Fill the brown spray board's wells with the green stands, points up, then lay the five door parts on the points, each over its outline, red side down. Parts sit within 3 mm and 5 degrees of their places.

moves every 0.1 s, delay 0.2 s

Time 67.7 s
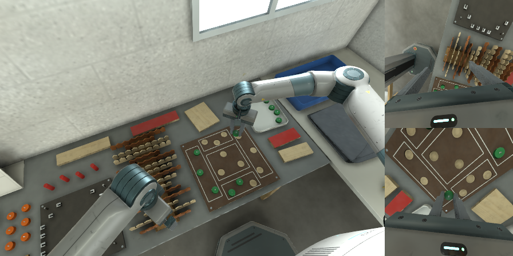C557 R546706369505600498411505545028e627629370 L468669282500600500425500566128e422611211

R467501430
R468502432498500498500
R472510440
R478517451
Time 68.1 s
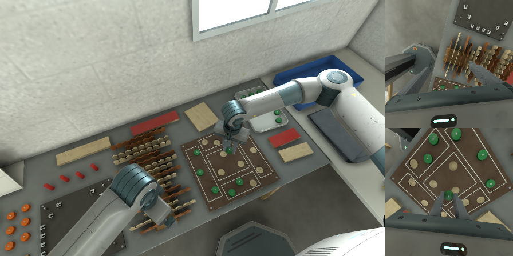C557 R536706347507600497411508545028e613630367 L468668282500600500425500566128e422611211

R486521468
R493520482500500500500
R498515492
R500511498
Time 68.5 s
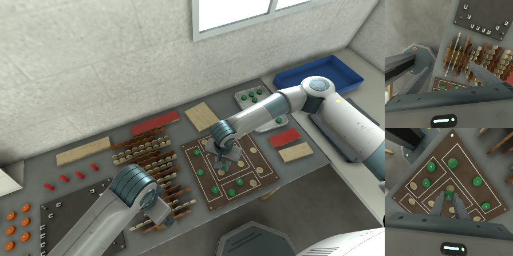C557 R528711331509599496411510545028e601633363 L468669282500600500425500566128e422611211

hold
hold
hold
hold
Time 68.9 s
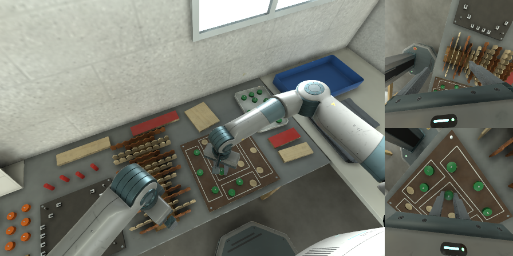C557 R527715329509599496411510545028e599636362 L468668282500600500425500567128e422611211

R502500499
R502501499
R501503499
R501503499
R500503499501500502500
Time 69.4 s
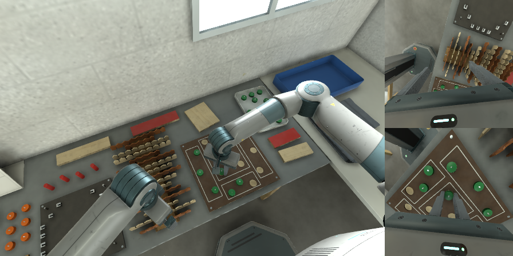C557 R527716329509599496411510545028e599637362 L468668282500600500425500566128e422611211

R500502499502500504500
R501502500503500507500
R502502500504500508500
R502502499503500507500
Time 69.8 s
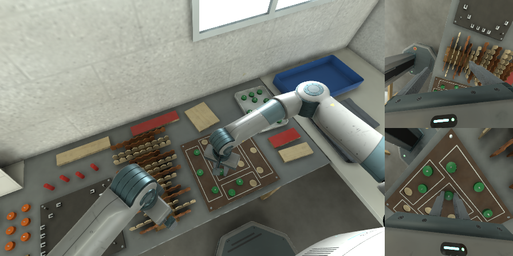C557 R527717329507600497411508545028e600637362 L468669282500600500425500566128e422611211

hold
R501500499
hold
hold
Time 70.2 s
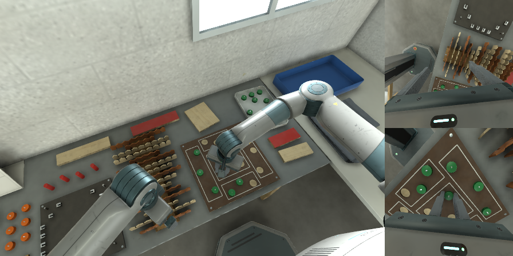C557 R527717329500600500411500545028e603638364 L468668282500600500425500567128e422611211

R501500500500500500514
hold
hold
hold
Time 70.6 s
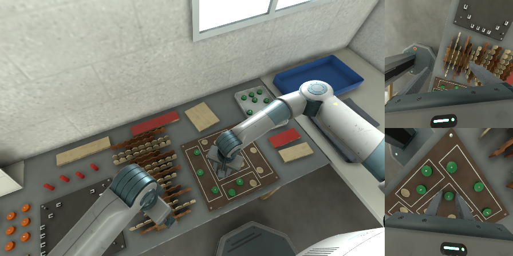C557 R527717329500600500411500545042e603638364 L468669282500600500425500566128e422611211

R501496499
R501491499
R503485503
R507479509
R514477521
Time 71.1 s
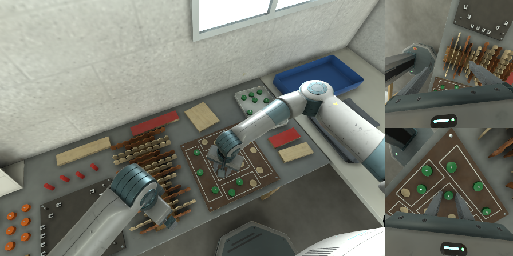C557 R527716329500600500411500545042e603637364 L468668282500600500425500566128e422611211

R522477535
R529482549
R534489558
R537495563
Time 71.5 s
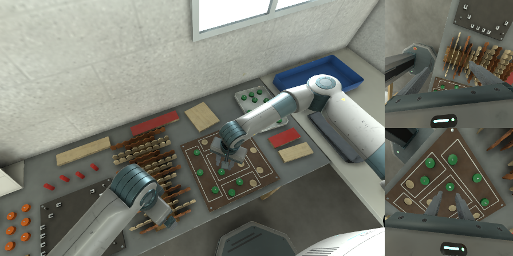C557 R531710336500600500411500545042e608633366 L468668282500600500425500566128e422611211

R538498564
R538498564e544496505
R538499564e541495504 Le500500502
R538499565
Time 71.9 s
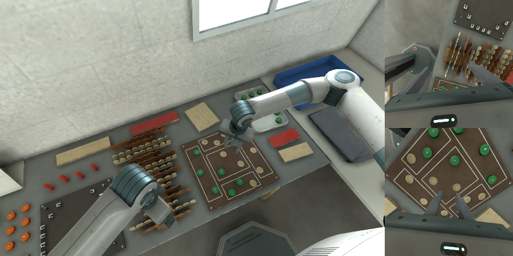C557 R541708355500600500411500545042e623631369 L468668282500600500425500566128e422611211

R539500565
R538498565
R538498565
R538499564
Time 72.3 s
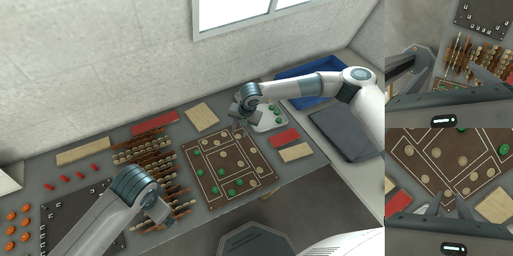C557 R552708375500600499411500545042e635630370 L468669282500600500425500566128e422611211

R538500564
R538500564
R539499565
R539499565
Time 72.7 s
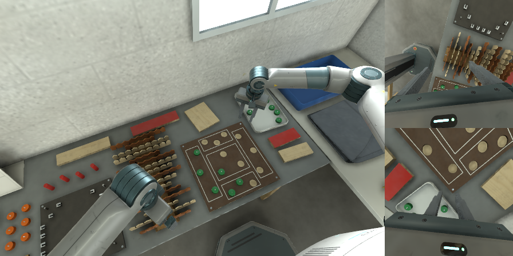C557 R565708398500600499411501545042e644630370 L468668282500600500425500566128e422611211

R538499565
R536501561
R532504555
R526508542
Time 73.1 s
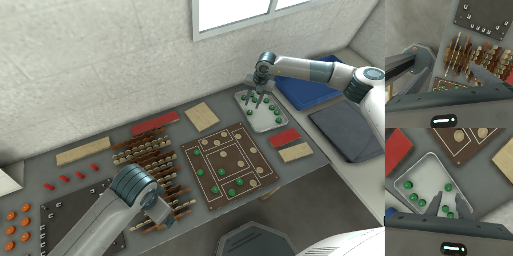C557 R575708416500600499411501545042e646630370 L468668282500600500425500566128e422611211

R517512527
R510511514
R504508505
hold
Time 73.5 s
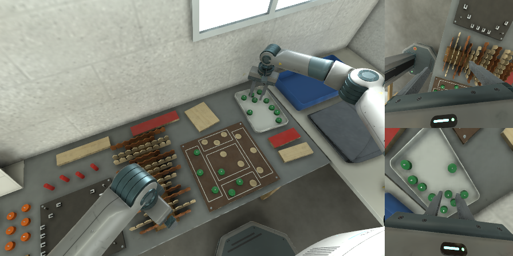C557 R582711429500600499411500545042e643632370 L468668282500600500425500566128e422611211

hold
hold
hold
R501503499
R501506499
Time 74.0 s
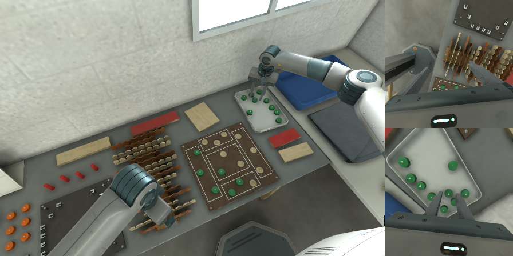C557 R582713430500600500411500545042e642633370 L468668282500600500425500566128e422611211

R501511499
R501513499
R501512499
R501509499
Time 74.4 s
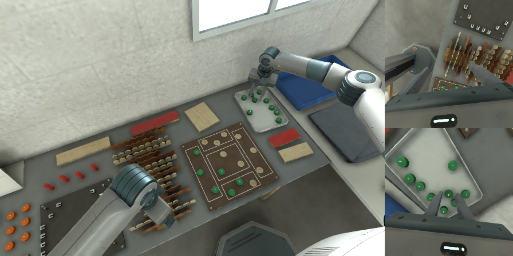C557 R582715430500600500411500545042e642634370 L468668282500600500425500566128e422611211

R501505499
hold
hold
R501499499500500500476
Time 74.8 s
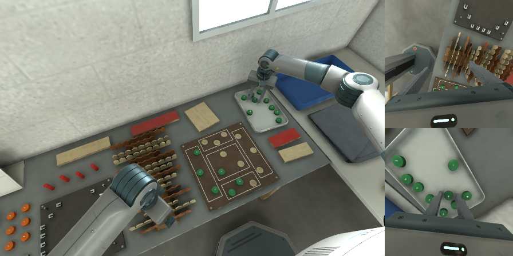C557 R582718430500600500411500545042e641636370 L468668282500600500425500566128e422611211

hold
hold
hold
R501498499
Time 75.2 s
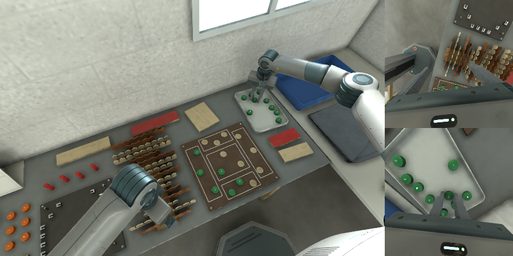C557 R582718430500600500411500545029e641636370 L468668282500600500425500566128e422611211

R501493499
R501486499
R500478495
R499474488
R496473471
R493474454499500499500
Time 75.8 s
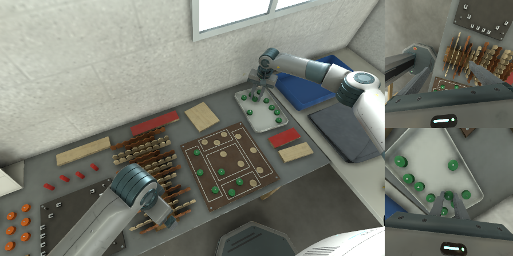C557 R582715430500600500411500545029e642635370 L468668282500600500425500566128e422611211

R489481438e523486499
R487489429498500498500
R486495424
R486499422498500498500
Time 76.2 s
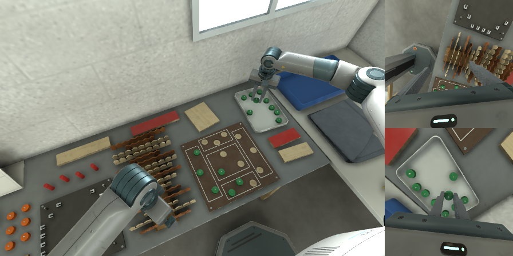C557 R580707419501600500411501545029e649630370 L468668282500600500425500566128e422611211

R485500421
R486500421498500498500
R485500421
R485500421498500498500e488498502
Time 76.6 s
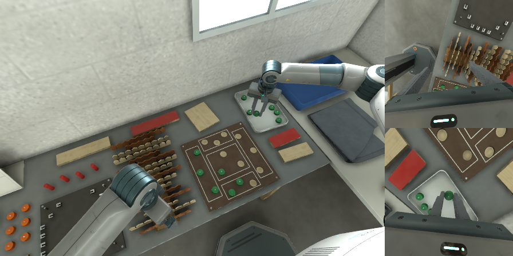C557 R576706396503600500411503545029e654628369 L468668282500600500425500566128e422612211

R485500421
R485499422498500498500
R485499421
R485500421498500498500
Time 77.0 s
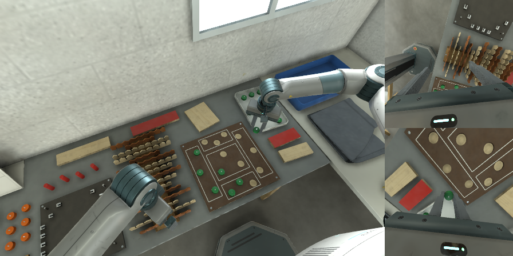C557 R571706372505600499411505545029e652628370 L468669282500600500425500566128e422612211

R485500421
R485500422498500498500
R485500422
R486502424498500498500
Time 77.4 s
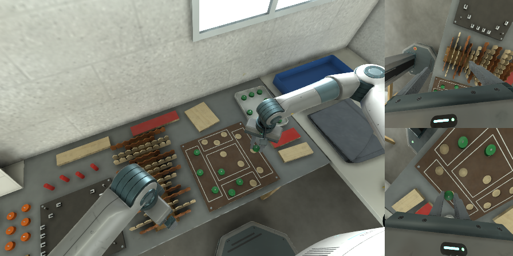C557 R566706348507600498411507545029e643628370 L468668282500600500425500566128e422612211

R488510433e453511497
R491518446498500499500
R495521464
R498520480
